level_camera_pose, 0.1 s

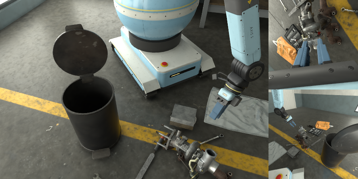R 299 693 515, -39 88 -29, 69 48 54, 23. Camera 1038, -4 72 70, 100 5 0
R575673379461588471569548554023

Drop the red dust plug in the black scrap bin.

R578683374457583464563556553019
